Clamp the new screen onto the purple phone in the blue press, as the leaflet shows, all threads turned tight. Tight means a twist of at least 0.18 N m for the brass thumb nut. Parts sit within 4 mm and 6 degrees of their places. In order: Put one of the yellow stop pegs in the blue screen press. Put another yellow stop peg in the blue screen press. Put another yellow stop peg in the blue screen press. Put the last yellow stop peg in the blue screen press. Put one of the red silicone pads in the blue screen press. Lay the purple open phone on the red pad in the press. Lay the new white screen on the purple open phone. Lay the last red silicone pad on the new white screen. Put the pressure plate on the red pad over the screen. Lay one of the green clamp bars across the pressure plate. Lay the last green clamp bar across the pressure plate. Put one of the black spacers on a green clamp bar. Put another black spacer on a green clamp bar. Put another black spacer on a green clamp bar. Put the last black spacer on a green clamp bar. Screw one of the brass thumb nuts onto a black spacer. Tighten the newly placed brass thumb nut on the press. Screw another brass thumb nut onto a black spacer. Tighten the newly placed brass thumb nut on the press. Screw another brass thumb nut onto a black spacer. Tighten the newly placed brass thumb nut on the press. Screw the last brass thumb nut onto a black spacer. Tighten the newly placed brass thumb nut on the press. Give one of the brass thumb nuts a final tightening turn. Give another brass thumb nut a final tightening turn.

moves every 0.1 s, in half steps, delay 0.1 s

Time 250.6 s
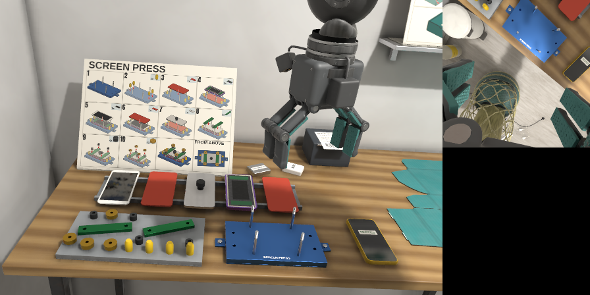C526 R538560373500600501592500539112e631438332

hold
B505500503
B517500512
B532501522
R493506507 B543501530
B546501531
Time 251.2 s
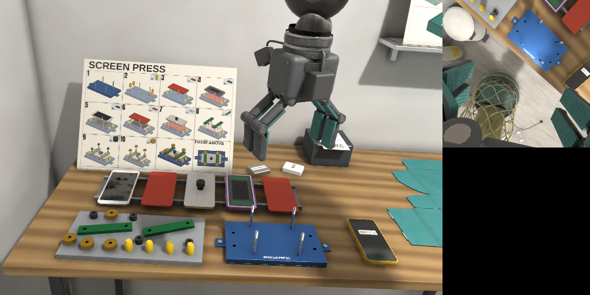C526 R528559379499600501590500543112e624438340

B541501528
B530501520
R503496494 B514500509
hold
hold
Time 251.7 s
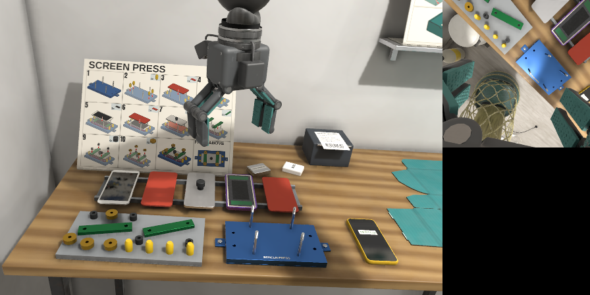C526 R509560389500600501587500549112e607438359

hold
hold
hold
hold
hold
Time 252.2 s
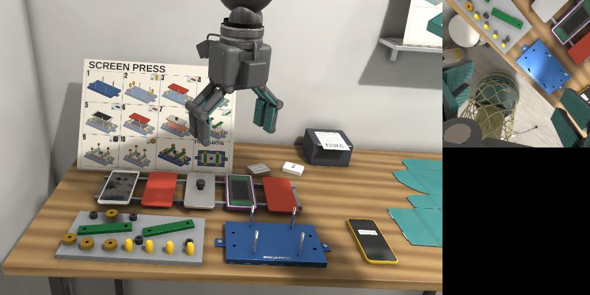C526 R510560389500600501587500549112e607438359

hold
hold
R492512499500502500500
R482528499500506500460
R467552501500514500460
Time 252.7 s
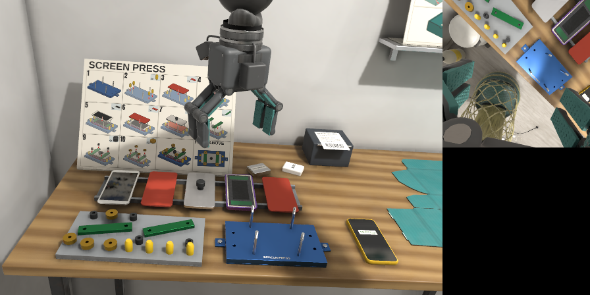C526 R509562389499600501588500548112e606438359

R453572502500522500460
R447586503500528500460e405528512
R447588503500530500460e404534514
R447588501500530500467e403538510
R447588501502530500500e402542506
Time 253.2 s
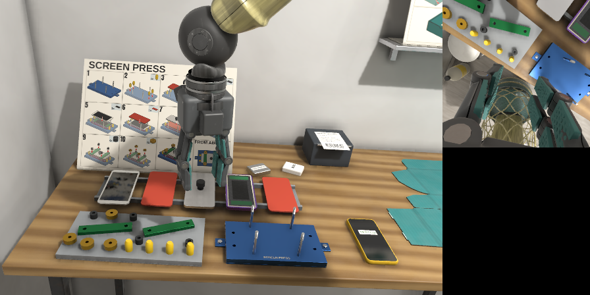C526 R496582390500600500596500527037e584444362

R449588502502528500500e408544505
R455584503500526500500
R467576503500522502500
R478564500500518502500
R486544500
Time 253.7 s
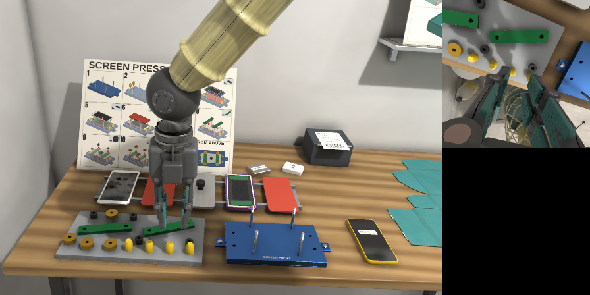C526 R485605390500600500600500504028e561456364

R494530499502504500500
R498518500
R500510498
R500502500
hold
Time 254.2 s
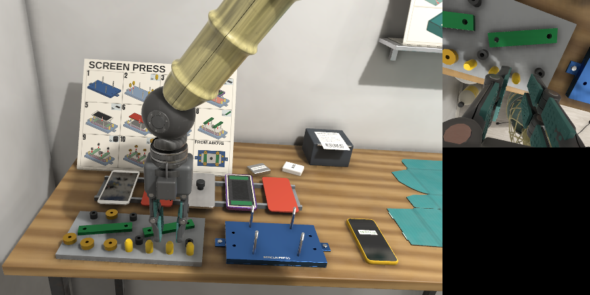C526 R483611390500600500600500501028e555461364

hold
hold
R500514498
R500528498
R498536498
R498532500
